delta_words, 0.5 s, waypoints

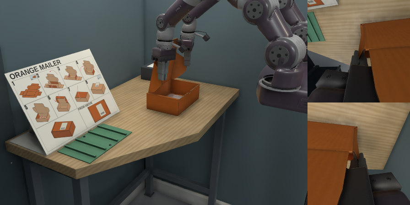R 165 413 1489, 1 100 6, 23 -6 97, 6. L 40 414 1269, -5 100 -5, 72 7 69, 6. Base. Camera 582, 0 39 92, 100 -1 0

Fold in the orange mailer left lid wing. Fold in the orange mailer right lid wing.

R left 2 down 8 near 23 tipnear 2 cw 18 tipleft 6 close 6 L right 19 down 8 away 13 tipaway 6 ccw 17 tipleft 2 close 6 B500500500
